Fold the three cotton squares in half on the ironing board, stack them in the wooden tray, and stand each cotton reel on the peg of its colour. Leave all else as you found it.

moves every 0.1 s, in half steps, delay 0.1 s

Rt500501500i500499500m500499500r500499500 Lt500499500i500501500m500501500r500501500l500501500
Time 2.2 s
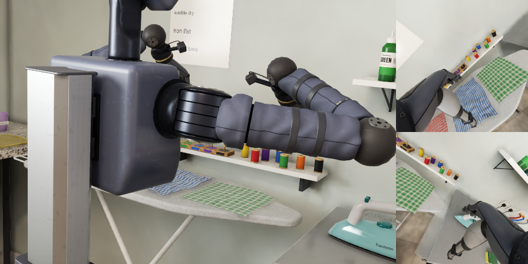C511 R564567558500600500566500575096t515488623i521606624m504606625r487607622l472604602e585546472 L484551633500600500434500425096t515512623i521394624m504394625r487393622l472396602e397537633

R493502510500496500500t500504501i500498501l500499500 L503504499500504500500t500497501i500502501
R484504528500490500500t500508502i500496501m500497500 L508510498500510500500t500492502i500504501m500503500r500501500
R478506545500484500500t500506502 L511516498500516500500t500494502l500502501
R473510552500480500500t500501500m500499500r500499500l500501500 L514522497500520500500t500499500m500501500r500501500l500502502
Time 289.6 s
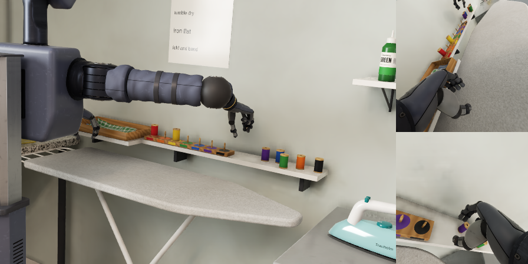C511 R547584682519596518573474563044t515517625i524576625m506576625r490540566l478539559e512538577 L389608727509600502401509487045t515483624i521423625m504424626r487422622l472421609e286568699

R559498464501502498500
R556498465
R555500467
R553500470
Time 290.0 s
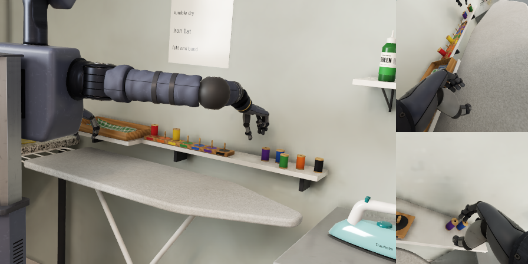C511 R560584674520596518573473563044t515517625i524576625m506576625r490540566l478539559e511538572 L389608727509600502401509487045t515483624i521423625m504424626r487422622l472421609e286568699

R550500471
R547500471
R546500473
R542502475
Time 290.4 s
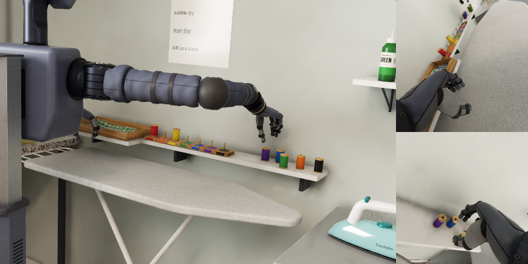C511 R570584668520596518573473563044t515517625i524576625m506576625r490540566l478539559e510538570 L389608727509600502401509487045t515483624i521423625m504424626r487422622l472421609e286568699

R537508479
R535518482
R533528486
R529530488
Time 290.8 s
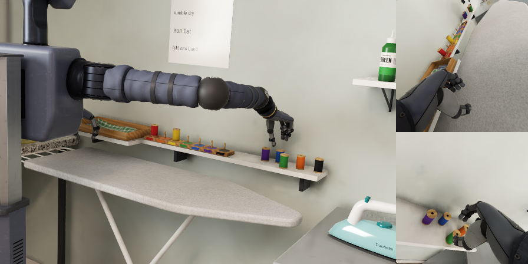C511 R578587664520596518573473562044t515517625i524576625m506576625r490540566l478539559e510538570 L389608727509600502401509487045t515483624i521423625m504424626r487422622l472421609e286568699

R525528490
R517520492
R508508495
R501500498
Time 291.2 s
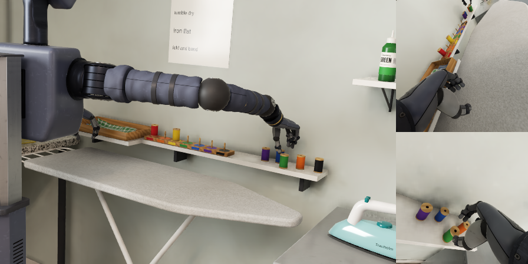C511 R583592662520596518573473562044t515517625i524576625m506576625r490540566l478539559e511539572 L389608727508600502401509487045t515483624i521423625m504424626r487422622l472421609e286568699

hold
hold
hold
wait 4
R500510500
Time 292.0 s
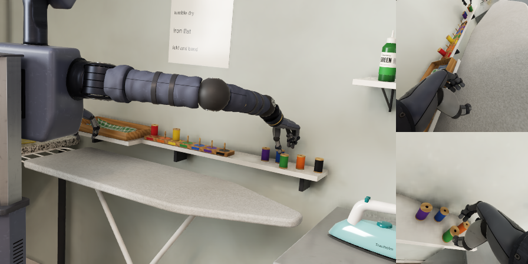C511 R583592662520596518573473562044t515517625i524576625m506576625r490540566l478539559e511539572 L389608727509600502401509487045t515483624i521423625m504424626r487422622l472421609e286568699

R500524500498502499500
R497532501
R499534502
R500532500
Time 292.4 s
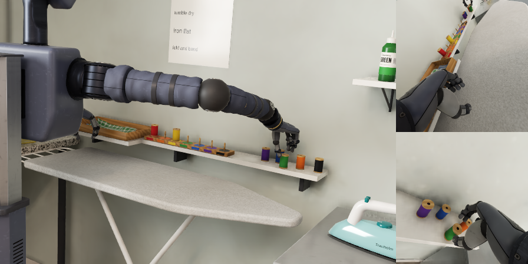C511 R583596662521596517574473562044t515517625i524576625m506576625r490540566l478539559e511540573 L389608727509600502401509487045t515483624i521423625m504424626r487422622l472421609e286568699

R498526499
R498514499
hold
hold
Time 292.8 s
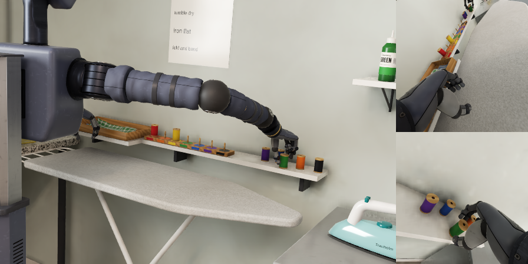C511 R583602662521596517574473562044t515517625i524576625m506576625r490540566l478539559e511541574 L389608727509600502401509487045t515483624i521423625m504424626r487422622l472421609e286568699

hold
hold
hold
R502498501
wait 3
Rt500506500i500496501m500495500
hold
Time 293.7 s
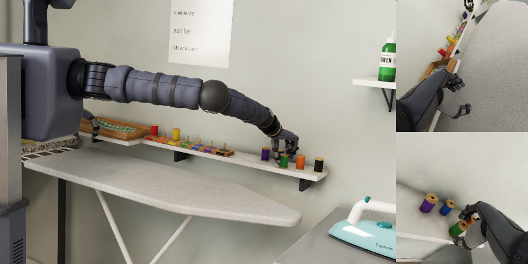C511 R583601662521596517574473562043t515518625i524576625m506576625r490540566l478539559e511541574 L389608727509600502401509487045t515483624i521423625m504424626r487422622l472421609e286568699

Rt500506500i500495500m500495500
Rt500505500i500493500m500495500
Rt500505500i500494500m500495500
Rt500505500i500494500m500495500
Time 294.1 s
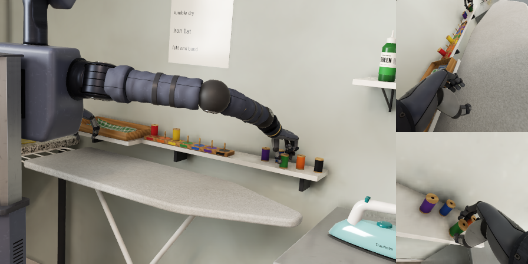C511 R583601662521596517574473562031t515524625i524570626m506570626r490540566l478539559e511541574 L389608727509600502401509487045t515483624i521423625m504424626r487422622l472421609e286568699

Rt500501500i500498500m500497500
Rt500507498i500496499m500498499
Rt501513497i499494498m500496498r500500497l501501498
Rt501517495i499492497m500494497
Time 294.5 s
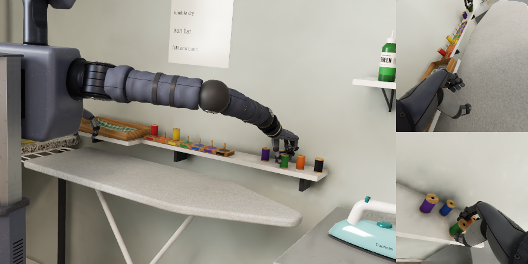C511 R583601662521596517574473562025t515526625i524566626m506567626r490540566l478539559e511541574 L389608727509600502401509487045t515483624i521423625m504424626r487422622l472421609e286568699

Rt501515496r500500497l501501497
Rt501515496i499492498m500493498r500500497
Rl500500498
Rr500500497l500500498
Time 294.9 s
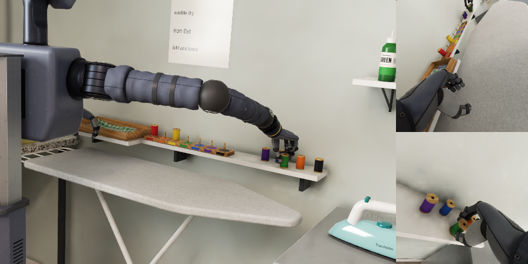C511 R583601662521596517574473562023t515528624i524566625m506567625r491540562l479540556e511541574 L389608727509600502401509487045t515483624i521423625m504424626r487422622l472421609e286568699

hold
R500494500t502515496r499500497l500501498
R501482498
R501470498r500501498l500501498
R498464499
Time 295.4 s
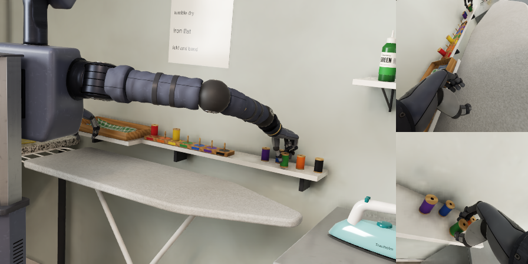C511 R583600662521596517574473562023t515527625i524566625m506566625r490540558l478541553e511540574 L389608727508600502401509487045t515483624i521423625m504424626r487422622l472421609e286568699

R498460499
R497456498r500501499l500501499
R495454497
R495456497
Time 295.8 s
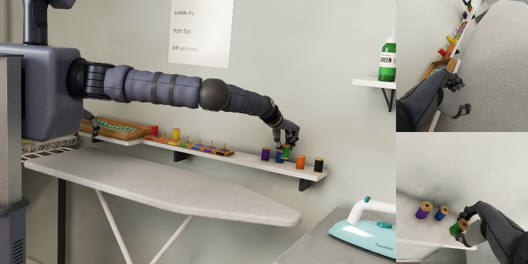C511 R583591662521596517574473562023t515527625i524566625m506566625r490541557l478542552e511539572 L389608727509600502401509487045t515483624i521423625m504424626r487422622l472421609e286568699

R488464504r499501499
R480474513
R469482525500498500500
R457486537
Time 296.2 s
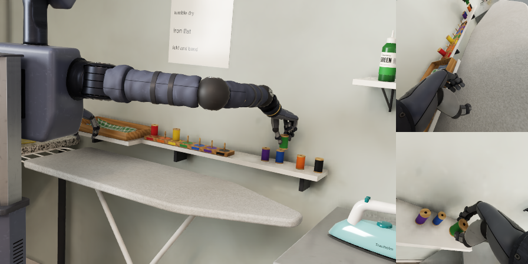C511 R580583662521596517574473562023t515527625i524566625m506566625r490542556l478542551e510538570 L389608727508600502401509488045t515483624i521423625m504424626r487422622l472421609e286568699

R446488546499498502500
R443492547499496502500
R444494545
R446498543499498502500
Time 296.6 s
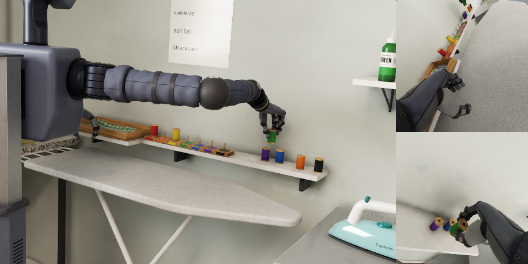C511 R569581671520596517572474564023t515527625i524566625m506566625r490542556l478542551e511538573 L389608727508600502401509487045t515483624i521423625m504424626r487422622l472421609e286568699

R448500540
R448500540499498502500
R445500541499496502500
R443500539e506496528
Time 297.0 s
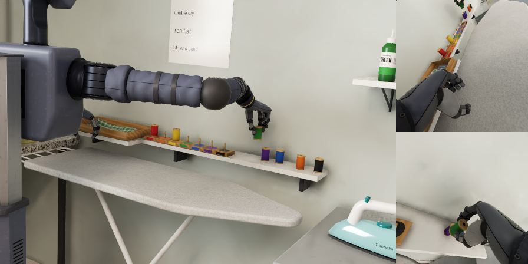C511 R558581681519597517572475565023t515527625i524566625m506566625r490542556l478542551e512539578 L389608727508600502401509487045t515483624i521423625m504424626r487422622l472421609e286568699

R441500540498498503500e505494532
R441498540
R443500539499498502500
R443500539499496502500
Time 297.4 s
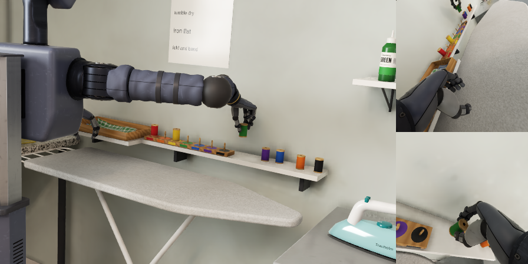C511 R545581690517597516571477566023t515527625i524566625m506566625r490542556l478542551e513538584 L389608727508600502401509487045t515483624i521423625m504424626r487422622l472421609e286568699

R442500538
R442500538499498502500
R443500537
R443500537499498502500
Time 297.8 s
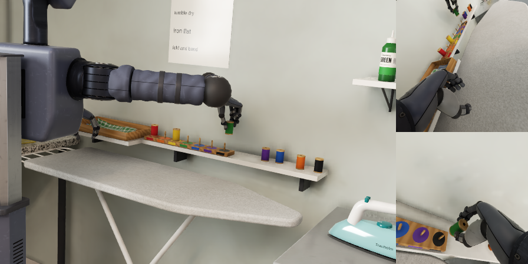C511 R532581698516597516570478568023t515527625i524566625m506566625r490542556l478542551e513539593 L389608727508600502401509488045t515483624i521423625m504424626r487422622l472421609e286568699

R444500535
R447500534499498502500
R448498533
R450498532e493494543
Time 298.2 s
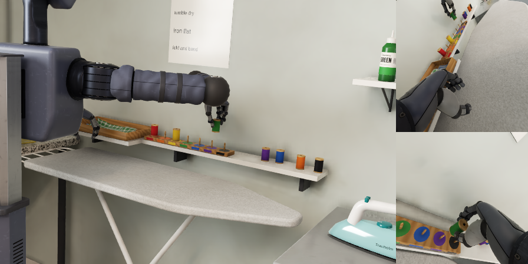C511 R520581706515598515569479569023t515527625i524566625m506566625r490542556l478542551e513539602 L389608727508600502401509487045t515483624i521423625m504424626r487422622l472421609e286568699

R452500531
R455500528
R456500527
R459500526
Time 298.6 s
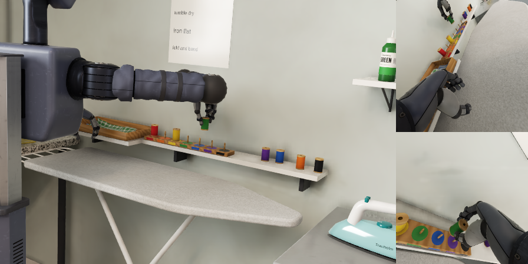C511 R509581713514598515569479569023t515527625i524566625m506566625r490542556l478542551e511539611 L389608727509600502401509487045t515483624i521423625m504424626r487422622l472421609e286568699

R463502524499498502500
R467506521
R468512520500500500500
R472518518
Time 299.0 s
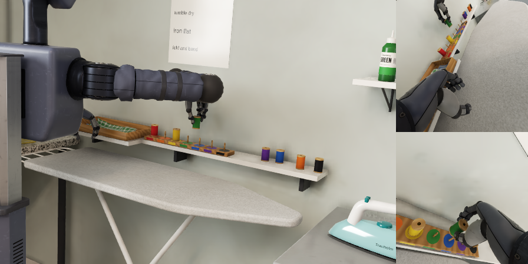C511 R501581718514598515569480570023t515527625i524566625m506566625r490542556l478542551e509539619 L389608727508600502401509487045t515483624i521423625m504424626r487422622l472421609e286568699

R475520517
R477520514
R485514509
R492506505
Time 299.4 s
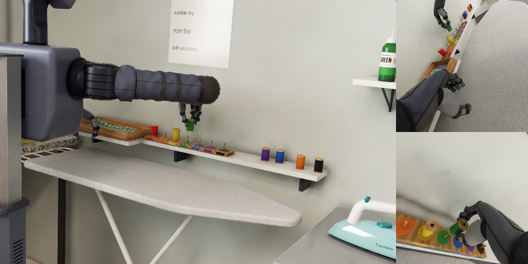C511 R495586722514598515569480569023t515527625i524566625m506566625r490542556l478542551e507541624 L389608727509600502401509487045t515483624i521423625m504424626r487422622l472421609e286568699

hold
hold
hold
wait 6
R499500497499500497500
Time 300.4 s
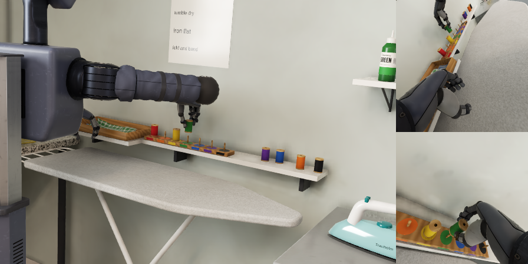C511 R494586723514598515569480569023t515527625i524566625m506566625r490542556l478542551e506542625 L389608727509600502401509487045t515483624i521423625m504424626r487422622l472421609e286568699

R498502496499500494500
R498504496499500494500
R497508498498500496500
R498514499
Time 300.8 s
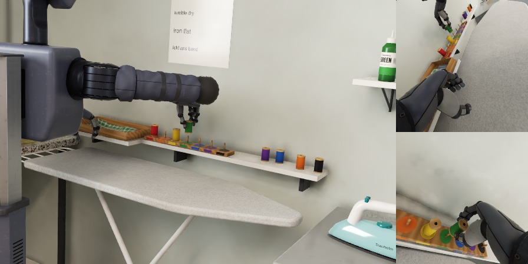C511 R494587722517598514568478570023t515527625i524566625m506566625r490542556l478542551e506542625 L389608727509600502401509487045t515483624i521423625m504424626r487422622l472421609e286568699

R500518500
R500520500
R498520499
R498520499
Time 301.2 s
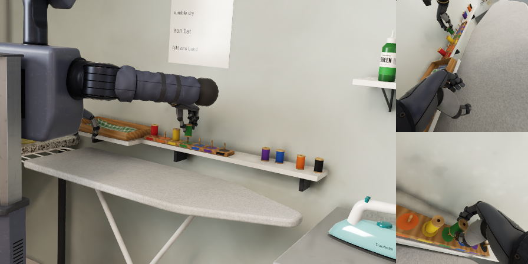C511 R494591722518598513568478570023t515527625i524566625m506566625r490542556l478542551e506543626 L389608727509600502401509487045t515483624i521423625m504424626r487422622l472421609e286568699

R500518500
R500518500
R500516500
R500514500
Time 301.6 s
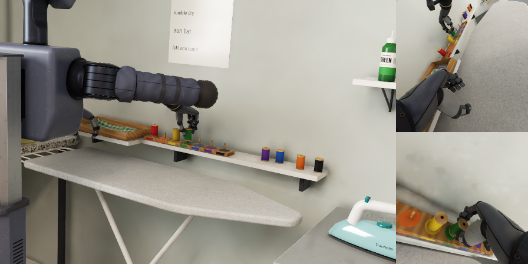C511 R494596722518598513568478570023t515527625i524566625m506566625r490542556l478542551e505545626 L389608727509600502401509487045t515483624i521423625m504424626r487422622l472421609e286568699

R500510500
hold
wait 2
R500500500t501508498i499496499m500496499
Rt500501500i500499500m500499500
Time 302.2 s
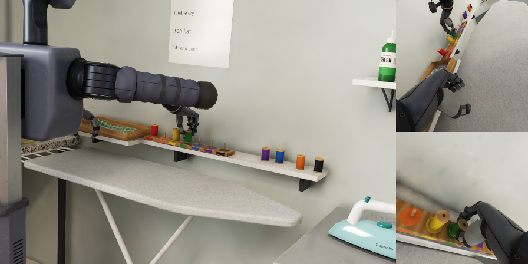C511 R494597722518598513568478570023t515527625i524566625m506566625r490542556l478542551e505546626 L389608727509600502401509487045t515483624i521423626m504424626r487422622l472421609e286568699

Rt500499500i500502500m500502500
Rt500498500i500503500m500503500
Rt500497500i500504500m500504500
Rt500492500i500507500m500507500r500499502l500499501
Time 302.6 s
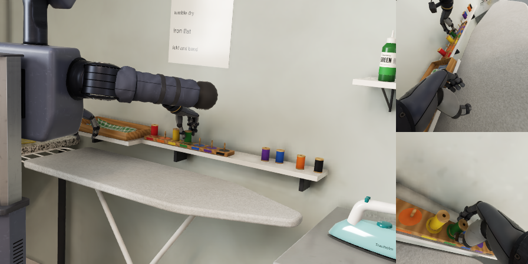C511 R494597722518598513568478570028t515525625i524568625m506568625r490542556l478542551e505546626 L389608727509600502401509487045t515483624i521423625m504424626r487422622l472421609e286568699

Ri500507500m500507500r501497503l501497503
Rr500499506l500499503
Rr500499504l501499505
Ri499501500r500500503
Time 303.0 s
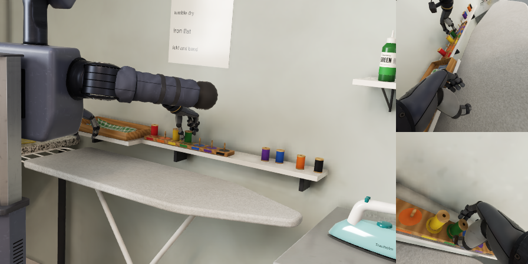C511 R494597722518598513568478570043t515518625i524575626m506576625r490540559l478540554e505546626 L389608727509600502401509487045t515483624i521423625m504424626r487422622l472421609e286568699

Rr500500502l501499504
Rr500500502
Rr500500502
Rr500500502l500500501
Rr500500502
hold
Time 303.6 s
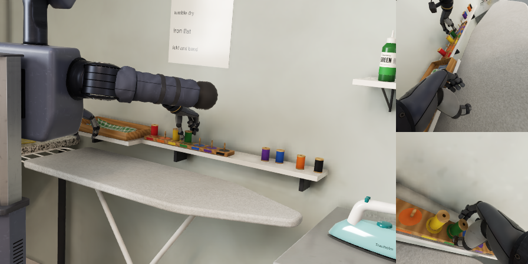C511 R494597722518598513568478570044t515517625i523576625m506577626r490540566l479539560e505546626 L389608727509600502401509487045t515483624i521423625m504424626r487422622l472421609e286568699

hold
R498488499
R498476499
R500466500
R501462498
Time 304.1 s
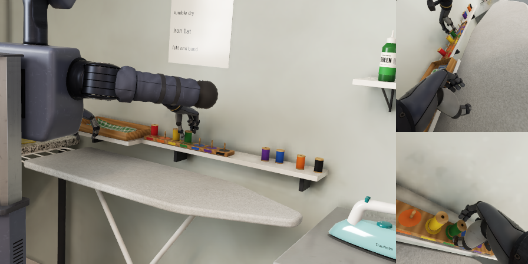C511 R494595722518598513568478570044t515517625i523576626m506577626r490540566l479539560e505545626 L389608727509600502401509487045t515483624i521423625m504424626r487422622l472421609e286568699

R502462497
R505464496
R507468493
R509476489
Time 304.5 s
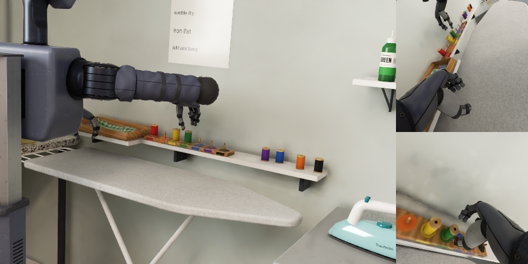C511 R494587722518598513568478570044t515517625i523576626m506577626r490540566l479539560e506542625 L389608727509600502401509487045t515483624i521423625m504424626r487422622l472421609e286568699

R507486493
hold
hold
hold
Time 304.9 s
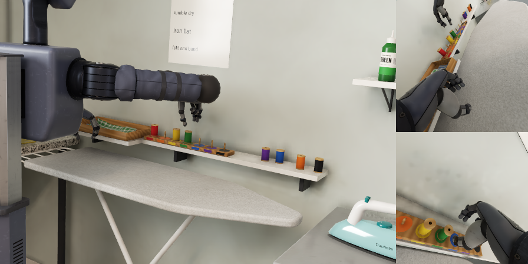C511 R496583720518598513568478570044t515517625i523576626m506577626r490540566l479539560e507540623 L389608727509600502401509487045t515483624i521423625m504424626r487422622l472421609e286568699

hold
hold
hold
R500502500
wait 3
R514500490501502498500
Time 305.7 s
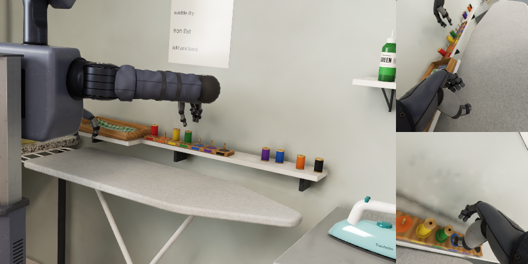C511 R496584720518598513568478570044t515517625i523576625m506577626r490540566l479539560e507540623 L389608727509600502401509487045t515483624i521423625m504424626r487422622l472421609e286568699

R528500480501506498500
R536500474500506500500
R542498472502506501500
R546498470503508499500
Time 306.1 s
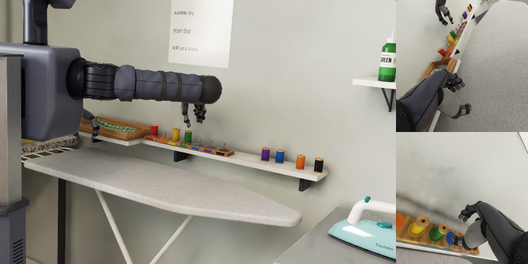C511 R502584716519597513571477567044t515517625i523576626m506577626r490540566l479539560e509540617 L389608727509600502401509487045t515483624i521423625m504424626r487422622l472421609e286568699

R548500469501508498500
R551500469501508498500
R553500466503510499500
R557498463503510499500
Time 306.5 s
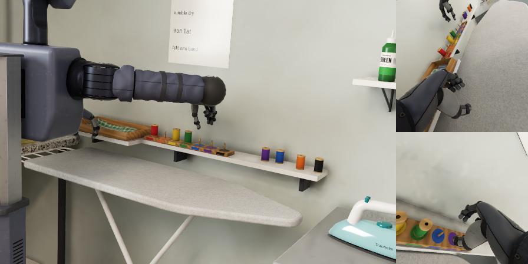C511 R512584710520597513574476563044t515517625i523576625m506577626r490540566l479539560e511540611 L389608727509600502401509487045t515483624i521423625m504424626r487422622l472421609e286568699

R560498463501508498500
R561500461501508498500
R563500462500510500500
R566500462500510500500
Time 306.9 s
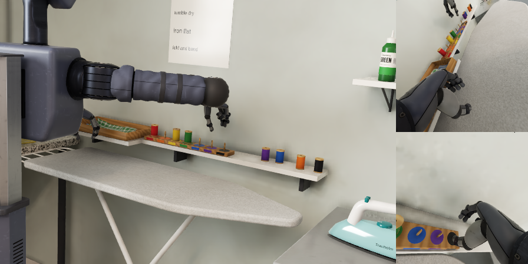C511 R526583701522597513578475557044t515517625i523576625m506577626r490540566l479539560e513540599 L389608727509600502401509487045t515483624i521423625m504424626r487422622l472421609e286568699

R566500462503510499500
R564500460503508499500
R564498460501508498500
R566500462501508498500
